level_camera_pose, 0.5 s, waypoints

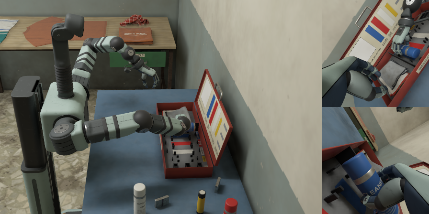R 126 1075 1585, 10 92 39, -7 -38 92, 34, tips 13 14 104, 18 60 105, 3 62 105, -11 64 102. L -29 907 1709, 9 100 -1, -99 9 9, 23, tips 13 -21 104, 18 -57 105, 3 -57 105, -11 -57 103. Base. Camera 1132, 1 52 86, 100 -3 0
R532769646510592539493462592034t500500500i500500500m500500500r500500500 L493727677509600499401509509023t500500500i500500500m500500500r500500500 B500500500

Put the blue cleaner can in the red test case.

R532770646510592539493462592020t501523494i499488497m500492498r500497499 Li500499500m500501500 B501500500
